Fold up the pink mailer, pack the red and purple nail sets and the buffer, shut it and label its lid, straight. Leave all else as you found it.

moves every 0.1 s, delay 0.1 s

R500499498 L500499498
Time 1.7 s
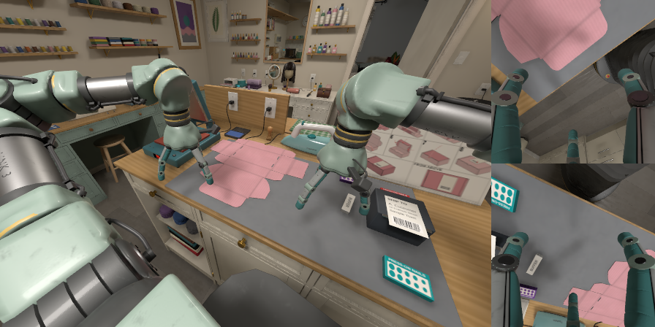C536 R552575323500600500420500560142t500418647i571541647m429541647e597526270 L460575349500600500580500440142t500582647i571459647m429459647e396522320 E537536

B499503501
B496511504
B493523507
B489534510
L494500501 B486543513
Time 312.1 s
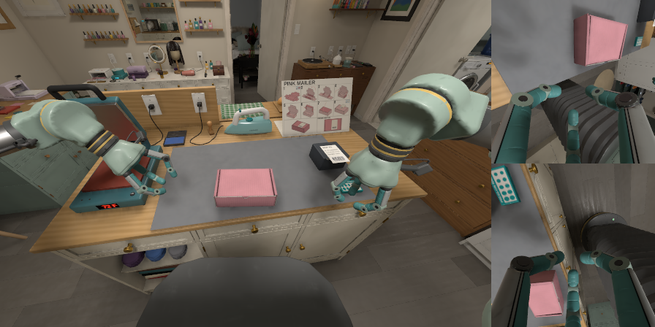C543 R569585311499600500439500420030t500475646i519511645m481511645e632542284 L443589329557582500571450549044t500530647i526485647m474485647e365544274 E499543

Rm494503502
hold
hold
R500499499
hold
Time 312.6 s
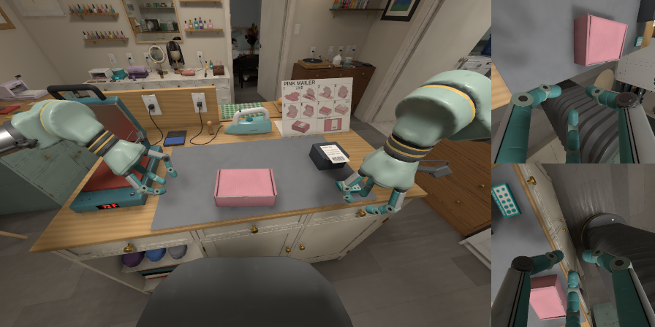C543 R573584309500600500436500423035t500474647i522513647m478512646e634542279 L443589329557582500571450550044t500530647i526485647m474485647e365544274 E499543

E497499
E481494
E452486
E423477
E409472
E418474
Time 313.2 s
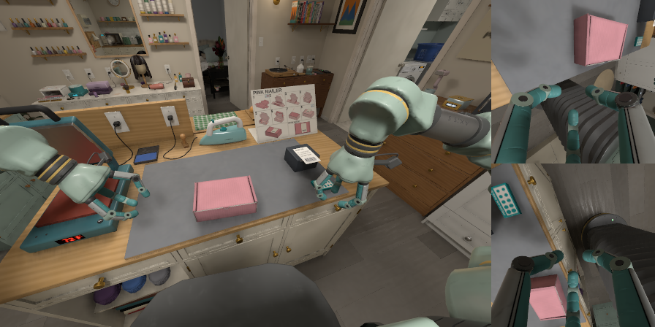C539 R555586322500600500454500411035t500474647i522513647m478513646e621543306 L424590314556582513559450563044t500530647i526485647m474485647e359546244 E487539

E445483
hold
hold
hold
hold
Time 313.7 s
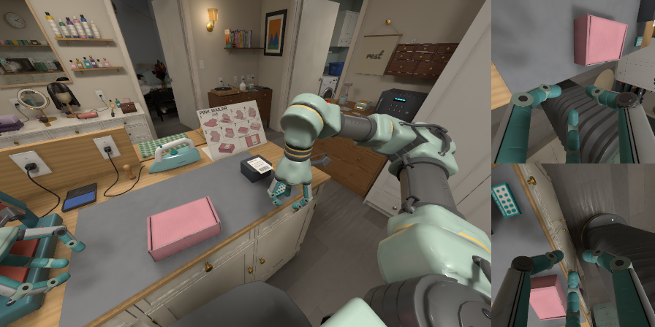C535 R531587332500600500476500403035t500474647i522513647m478513646e599545332 L406592292551582526542450576044t500530647i526485647m474485647e359547208 E473535

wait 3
R500499499500499501500
R499500498499497502500
R497502497498495503500
R495503496497491504500
R493504495496487506500
R490505494496483508500e504504498
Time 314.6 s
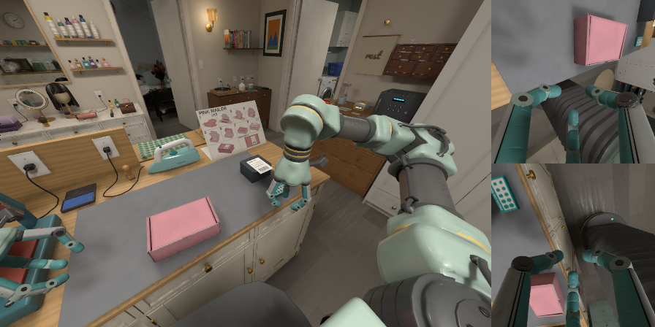C535 R530588331498600498481498402035t500474647i522513647m478513646e599546332 L406592292551582526542450576044t500530647i526485647m474485647e359547208 E473535

R488506493495480510500e503505498
R485507491494478513500e505507497
R481506489494476516500e506509497
R478506488494474520500e506510496
R476503487495473523500e508512495
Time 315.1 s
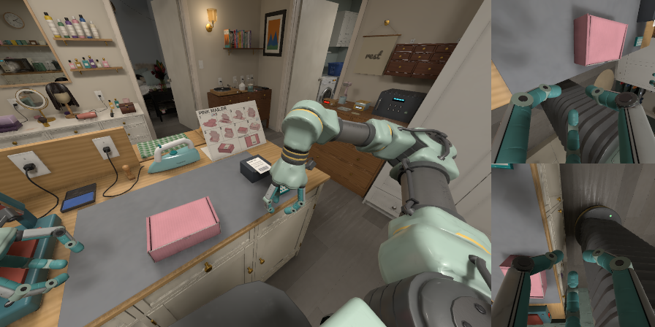C535 R524590328485598489510490401035t500474647i522513647m478513646e601548331 L406592292551582526542450576044t500530647i526485647m474485647e359547208 E473535

R474501487496472526500e510512494
R472497487497473529500e508511494
R469494488499475532500e511512493
R468490491501478535500e510511492
R468485494503481538500e511512491
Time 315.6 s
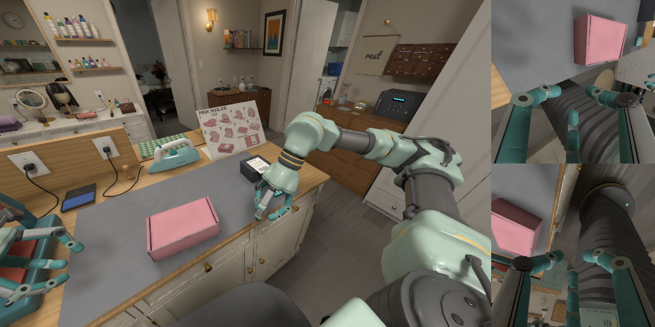C535 R512591323459587473549496413035t500474647i522513647m478513646e605552328 L406592292551582526542450576044t500530647i526485647m474485647e359547208 E473535

R468480500506485540500e512512490
R470477506509490541500e512513489
R472474514512495541500e512511489
R476473523514501539500e512509489
R480472532517506537500e512507489
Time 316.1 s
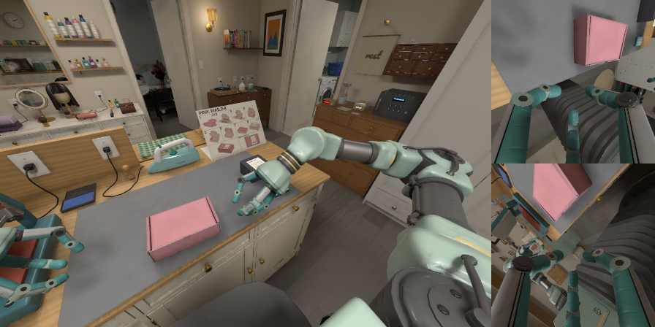C535 R498583323425558467559534427035t500474647i522513647m478513646e609557324 L406592292551582526542450576044t500530647i526485647m474485647e359547208 E473535

R486474540519512534500e510508489
R493477547521517530500e511508488
R501482554522521526500e511507488
R509487559523525520500e510507488
R516493562523528514500e511505488
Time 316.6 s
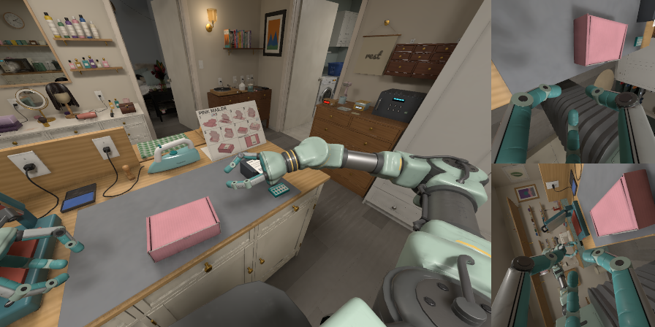C535 R492572340403523491523573435035t500474647i522513647m478513646e614560319 L405592292551582526542450576044t500530647i526485647m474485647e359547208 E473535

R523498563522530509500e509502490
R529503562521531504500
R535509560520531498500
R539514555518530494500
R542517550516529491500e506501491
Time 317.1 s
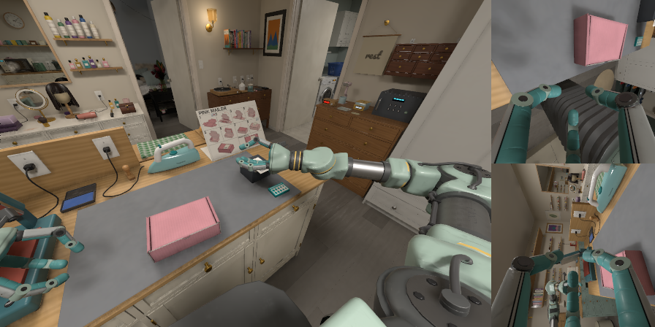C535 R501571367406507534492591458035t500474647i522513647m478513646e618561314 L405592292551582526542450576044t500530647i526485647m474485647e359547208 E473535

R544519544514527489500e506502492
R544520538512524486500e505501493
R542520532509522485500e505499494
R539518526507519486500e504500494
R535517520506516487500
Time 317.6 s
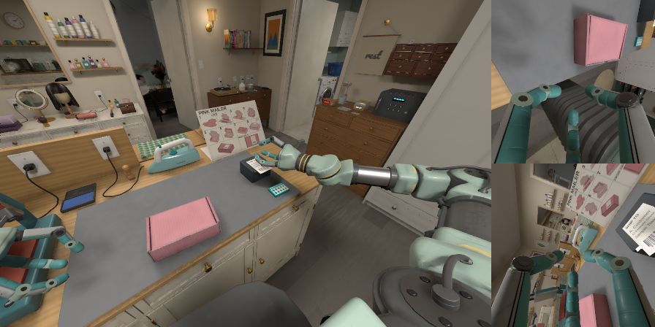C535 R519579386426511567496598480035t500474647i522513647m478513646e621561311 L405592292551582526542450576044t500530647i526485647m474485647e359547208 E473535

R530514516505513488500
R524511511503511490500
R518508507502508492500
R511505504
R506502501
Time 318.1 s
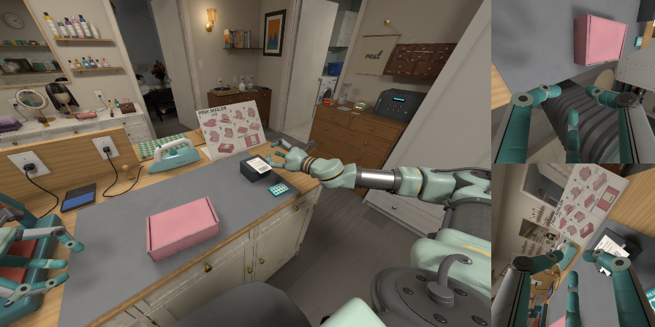C535 R531585393442517580508599485035t500474647i522513647m478513646e623560309 L405592292551582526542450576044t500530647i526485647m474485647e359547208 E473535

hold
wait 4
R499498499
hold
hold
hold
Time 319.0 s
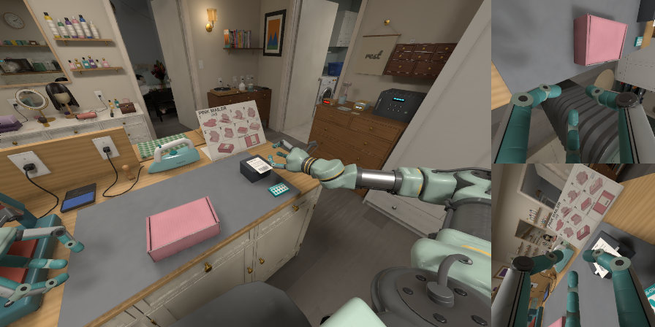C535 R532586394444517581510598486035t500474647i522513647m478513646e623560309 L405592292551582526542450576044t500530647i526485647m474485647e359547208 E473535

R500506498
R500516498
R500533498500501500500
R500547498
R500558499
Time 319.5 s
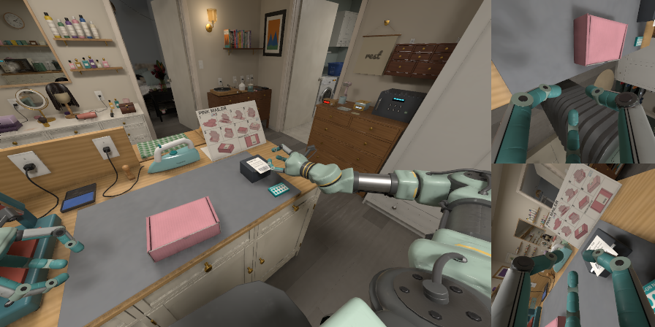C535 R532592394444517581510598486035t500474647i522513647m478513646e622562309 L405592292551582526542450576044t500530647i526485647m474485647e359547208 E473535

R500560498
R500551498
R500537498
R500521498
hold
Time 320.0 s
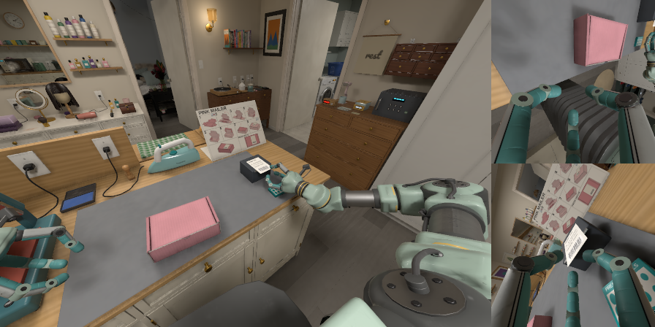C535 R532613394445517581509599486035t500474647i522513647m478513646e618570313 L405592292551582526542450576044t500530647i526485647m474485647e359547208 E473535

hold
hold
hold
R497500505
R493501511
R489502516
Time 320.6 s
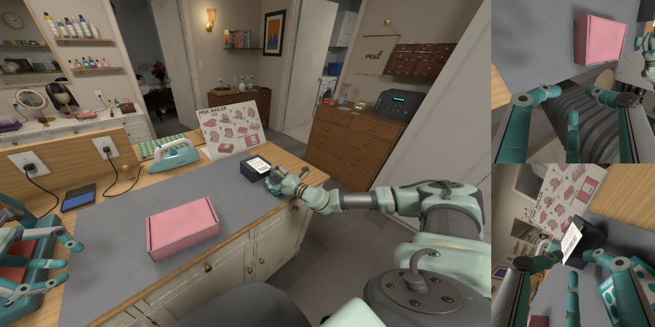C535 R531615395445517581510598486035t500474647i522513647m478513646e618572313 L405592292551582526542450576044t500530647i526485647m474485647e359547208 E473535

R488502518
R488502517
R490501515
R493501509
R496499504
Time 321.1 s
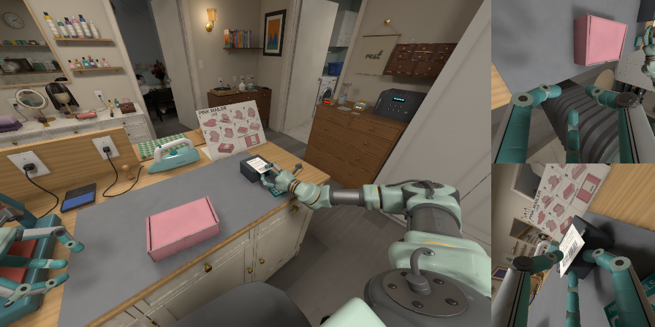C535 R527616402445517581510598485035t500474647i522513647m478513646e613576317 L405592292551582526542450576044t500530647i526485647m474485647e359547208 E473535

hold
Rt500504500i496498500m504498500
Rt500505500i495497500
Rt500505500m504498500
Rt500505500i495497500m504498500
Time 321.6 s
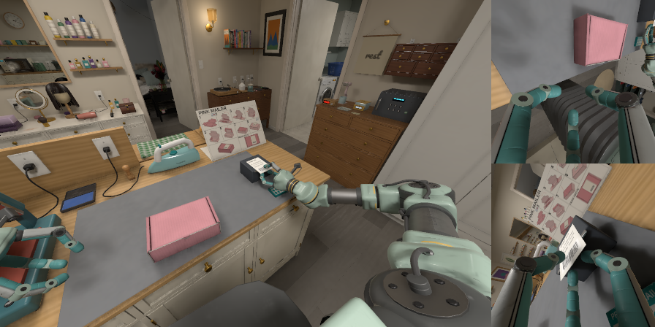C535 R526616402445517581510598486028t500478647i519511647m481511647e612577318 L405592292551582526542450576044t500530647i526485647m474485647e359547208 E473535

Rt500505500i495497500m504498500
R501498499t500505500i495497500m504498500
Rt500505500i495497500m504498500
Rt500505500i495497500m504498500
Rt500505500i495497500m504497500
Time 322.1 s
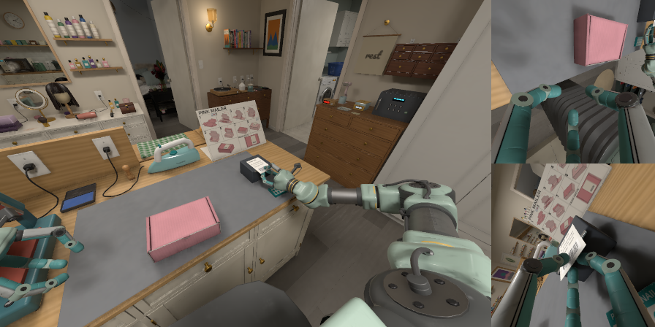C535 R526616402445517581510598486014t500486647i512507647m486508647e612576318 L405592292551582526542450576044t500530647i526485647m474485647e359547208 E473535

Rt500505500i495497499m504497500
Rt500505500i495497499m505497500
R500499499t500500499i495497500m505498500
Rm505498500
Rt500499499m505497499
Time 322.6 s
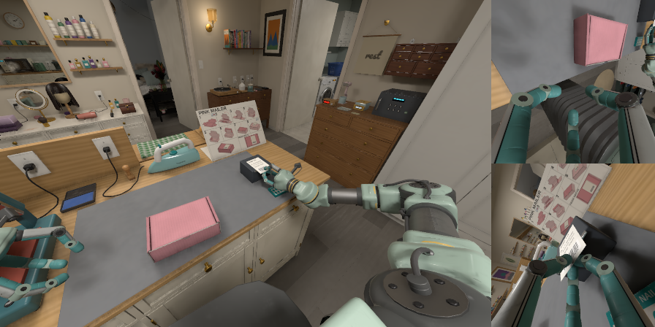C535 R526616402445517582510598486003t500489647i507504648m492505647e612576318 L405592292551582526542450576044t500530647i526485647m474485647e359547208 E473535

Rt500505499i496498497m503498498
Rt500508497i492496494m507496495
Rt500510496i489494492m509495493
Rm509495494
R500498499
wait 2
R499497499i490494494
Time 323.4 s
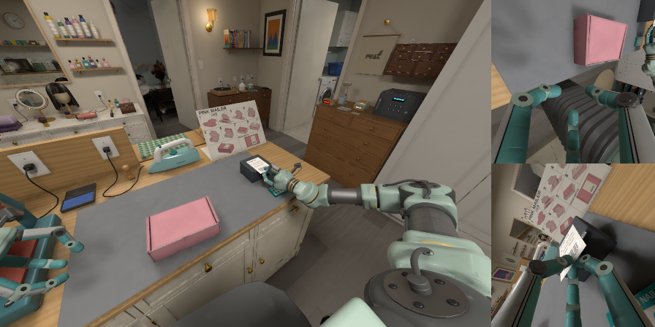C535 R526616403445517582510598486000t500491646i506503646m494503646e612576318 L405592292551582526542450576044t500530647i526485647m474485647e359547208 E473535

hold
hold
R500498499
R500497499
hold
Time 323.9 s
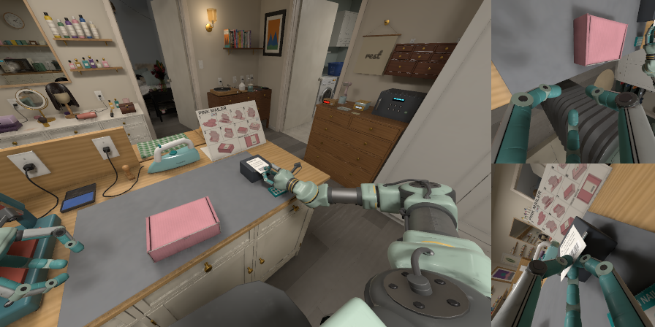C535 R526616403445517582510598486000t500491646i506503647m494504646e612576318 L405592292551582526542450576044t500530647i526485647m474485647e359547208 E473535

hold
hold
hold
R499494499
R499489499
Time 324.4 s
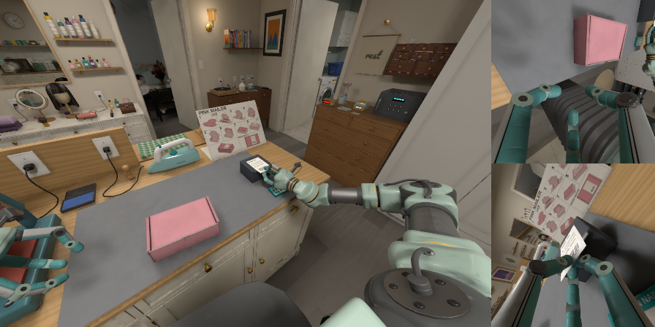C535 R526615403445517581510598486000t500491646i506503647m494504646e612576318 L405592292551582526542450576044t500530647i526485647m474485647e359547208 E473535

R499484499
R500480499
R500475498
R501470498
R501459499
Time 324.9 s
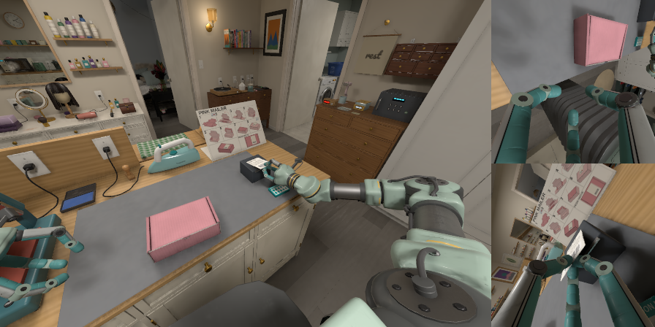C535 R526609403445517581510598485000t500491646i505503647m494503646e613573318 L406592292551582526542450576044t500530647i526485647m474485647e359547208 E473535

R500452499
R500455499
R500465499
R500479499
hold
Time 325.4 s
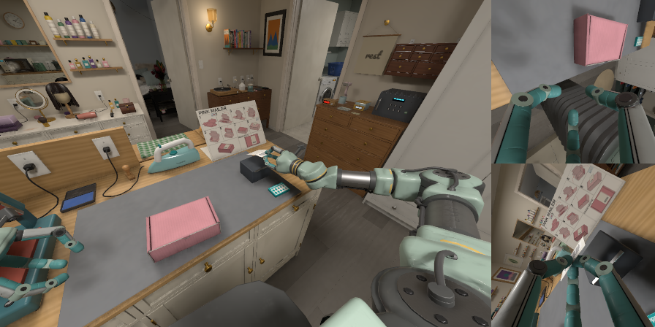C535 R526593403445517582510598485000t500491646i505503647m494503646e616566317 L405592292551582526542450576044t500530647i526485647m474485647e359547208 E473535

hold
hold
hold
B499500500
B490500501
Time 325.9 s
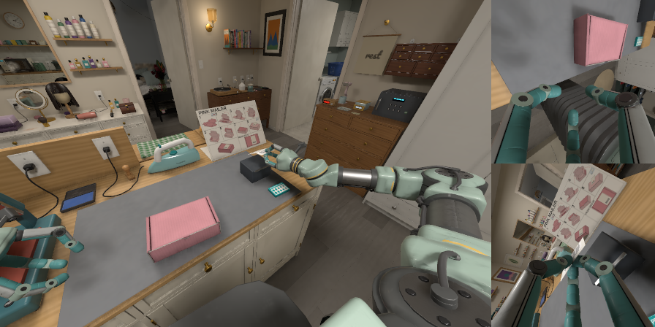C535 R526592403445517581510598485000t500491646i505503647m494503646e616565317 L405592292551582526542450576044t500530647i526485647m474485647e359547208 E473535

R501498498 B476500501
L502497495500500500500 B462499502
B455499502
B457499502
B468499502
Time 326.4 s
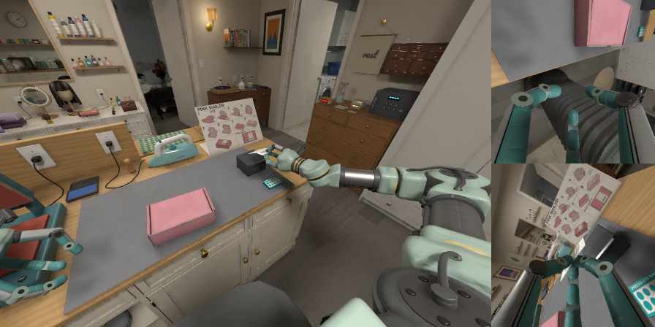C535 R527591402445517582509599486000t500491646i505503647m494503646e616565318 L406591291551582526542450576044t500530647i526485647m474485647e358547210 E473535

B485499501
hold
hold
hold
hold
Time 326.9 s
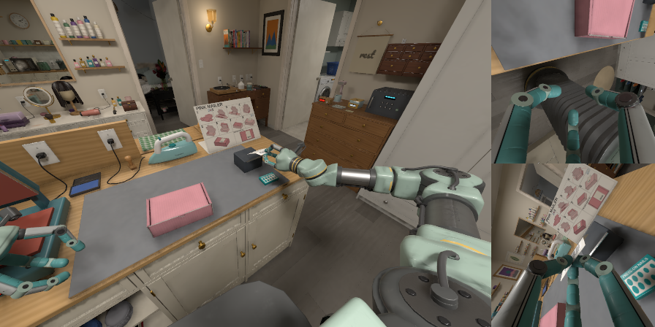C535 R526592403445518581510598485000t500491646i505503647m494503646e616565316 L405592292552582525542451576044t500530647i526485647m474485647e360547208 E473535

hold
hold
hold
hold
hold
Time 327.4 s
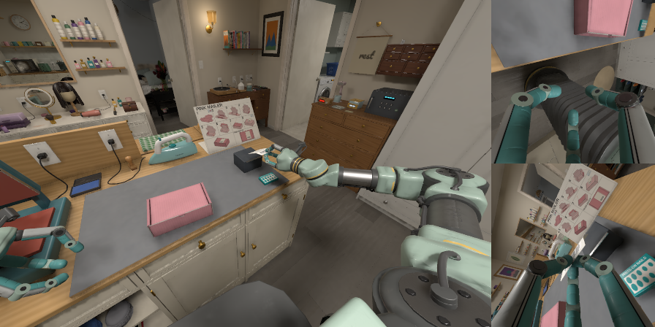C535 R526591403445517582510599486000t500491646i505503647m494503646e616565317 L405591292551582526542450576044t500530647i526485647m474485647e359547209 E473535

hold
hold
hold
hold
E507501
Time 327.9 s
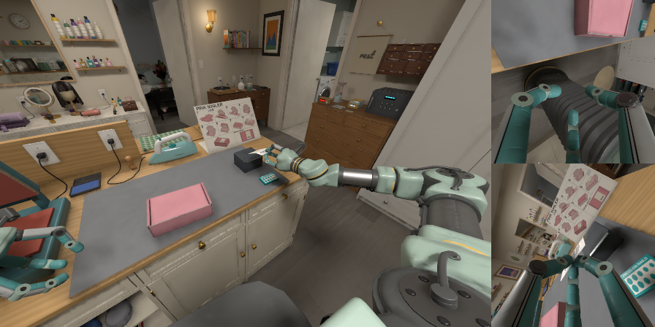C535 R526591403445517581510598486000t500491646i505503647m494503646e616565317 L405591292551582525542450576044t500530647i526485647m474485647e359547209 E473535

E530505
E560509
E585513
E590514
E573511
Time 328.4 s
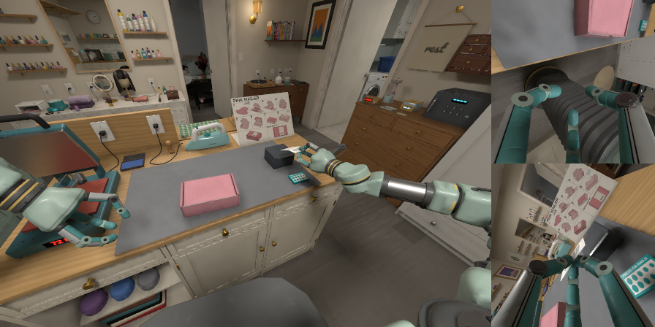C537 R569591391467517593506598484000t500491646i505503647m494503646e634564285 L424591314556582512559450563044t500530647i526485647m474485647e359546245 E487537

Rm508495495
Ri491494494
hold
Rm507495495
Ri492494494
hold
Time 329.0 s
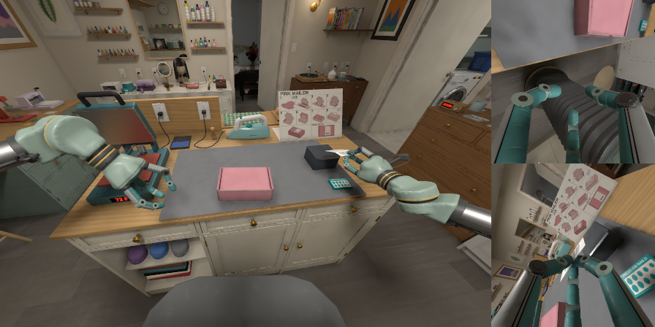C539 R600590374486517597502598483000t500491646i505503646m494503646e643564258 L443590328557582500571450550044t500530647i526485647m474485647e364546273 E499539

hold
R492499500 L504499504499497501500t500499500i499500500m501501500
R481499501500501500500 L509499509498494503500t500497500i498501500m503501500
R463499503i491494494 L515499515496490504500t500494499i493504498m507504498
R448499505500502500500m508495495 L518498519496488506500t500497500i498501500m503502500
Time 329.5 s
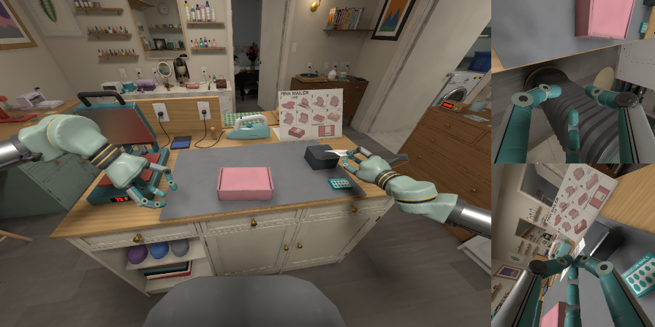C539 R598590375486517598502598483000t500491646i505503646m494503646e642564259 L444590330557582501570451552042t500529647i525485647m475485647e365545275 E499539

R437499506499503500500 L521498523495486507500t500495498i494504498m506504498
R431499506499503500500 L523498525495484507500t500488496i486508494m514508494
R428499504499503499500i490494494m509495495 L525498526494483507500t500498500i498501500m502501500
R427499502499503499500 L525498526494483507500t500493497i491505496m509505496
R427500498499503500500e456525556 L525498526494483508500t500503503i504497504m495497504
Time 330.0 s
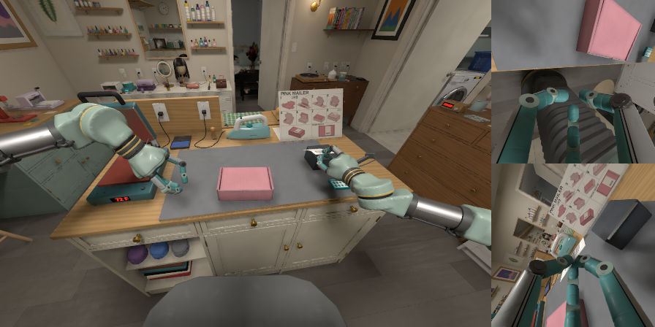C539 R574590377490518598502598482000t500491646i505503646m494503646e634571276 L452590339548587505562462568017t500518644i514492643m486492643e373541286 E499539

R427501494499503500500e451525554 L525498526494483508500t500497499i496502499m504502499
R428502489500503500500e446528550 L525498526494483508500t500503503i504498504m497498504
R429503485500503499500e442531546 L526498526494483508500t500498499i497502499m503502499
R430504480500503499500 L526498526494483508500t500488495i486509492m515508492
R431505477500503500500 L526498527495483508500t500497501i498501501m502501501
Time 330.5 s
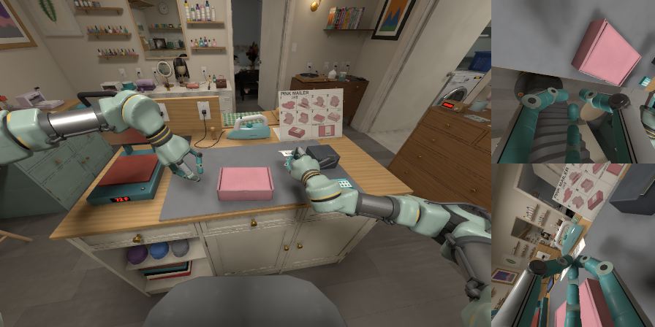C539 R545592375494520598501598480000t500491646i505503646m494504646e615582297 L462590350537593506547475585019t500519646i515491645m486492646e387535300 E499539

R432505474500503500500 L525498527494483508500
R433506473500503500500 L525498526494483508500t500503504i504497505m496498505
R435510473499503500500 L525498526494483508500t500500501i500500501m500500501
R441514474499503500500 L526498527495483508500t500491496i489506494m511506494
R458522477e451528497 L526499527495483508500t500497500i498501500m502501500
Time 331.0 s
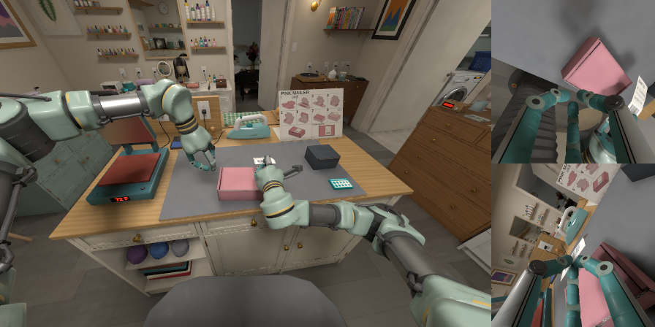C539 R517595366497520598500598480000t500491646i505503646m494504646e586599307 L472590361525597505528488595011t500515647i512493646m489494647e405530311 E499539

R477529483498501500500 L526500526495483507500t500496498i495503497m505503497
R491529489494500500500 L524506524495485507500t500489494i485508490m515508490
R498525495489500500500 L522514521495487506500t500498501i499500502m501501502
R500519498483500500500 L517521517496489505500m500499503
R500515500479500499500 L512526512497492504500t500499502m501500502
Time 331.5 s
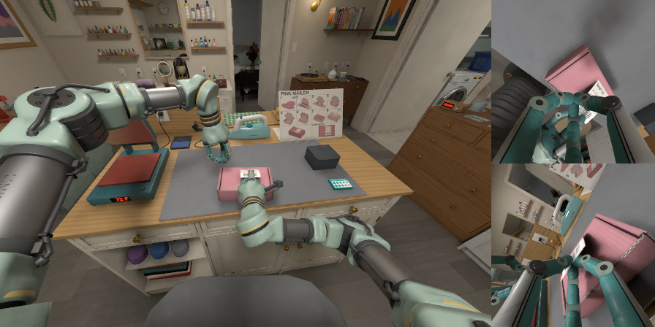C539 R506606360499526596500596474000t500491646i505503646m494504646e574609305 L481592372514599502507497600000t500509644i506497644m494497644e425530318 E499539

R500511500479500499500 L507526507499495502500t500496500i496502500m503502500
R499509500480499499500 L503522502t500495500i496502500
R500505499486500500500 L501514499t500492496i489506494m511506494
L500507498t500495497i494504496m507504496
Lt500495497i494504496m507504496
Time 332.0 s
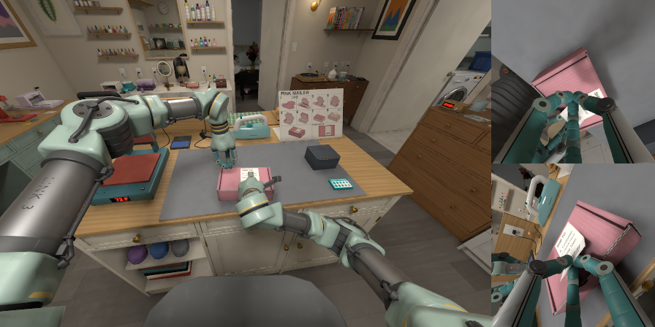C539 R506612360499551586501586449000t500491646i505503646m494504646e570611304 L485602375511599500499500600000t500508647i506496648m494496648e433536321 E499539

Lt500495498
R500498499
hold
hold
hold
